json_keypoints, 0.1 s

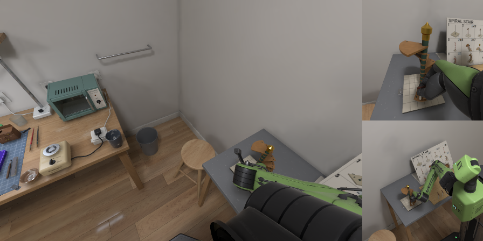R 246 -452 99, 43 -20 -88, -44 -90 -1, 0, tips 16 38 124, 16 54 126, 6 44 67, -10 42 60. Base. Head -29 46. Camera 121 -39 727, 61 -33 -72, -48 -88 0
{"arm": {"points": [194.4, -428.4, 204.6, 250.7, -443.3, 99.2, 241.9, -461.2, 98.9], "thumb": [15.6, 37.6, 124.2], "index": [16.2, 54.4, 126.1], "middle": [6.5, 43.5, 67.4], "ring": [-10.1, 41.9, 59.8]}, "base": [0.0, 0.0, 0.000], "head": [-0.499, 0.801]}

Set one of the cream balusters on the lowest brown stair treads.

{"arm": {"points": [194.3, -428.1, 204.4, 250.7, -443.0, 99.0, 241.8, -461.2, 98.8], "thumb": [15.6, 35.0, 124.2], "index": [16.2, 56.9, 126.0], "middle": [6.5, 43.5, 67.5], "ring": [-10.2, 41.9, 59.9]}}
